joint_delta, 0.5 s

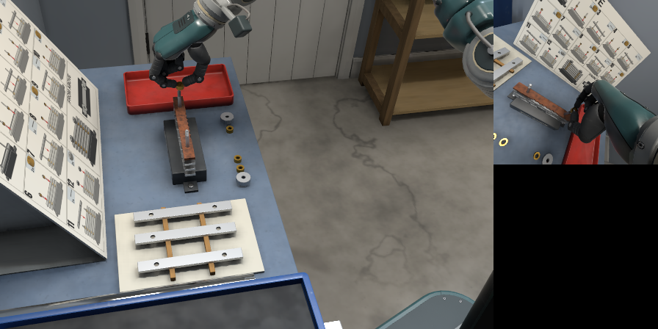R joints 42 110 -45 107 85 -51 33, 424 -526 117, 0 0 -100, 92 -39 0, 2, tips 18 34 106, 19 57 108, 6 44 63, -10 41 57, -22 41 52. Torso joints 555. Camera 825 211 782, -42 -56 -72, -82 57 5

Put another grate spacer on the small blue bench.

R544617423656487554580498t500505497i502493496m500500500r500501499l500501499
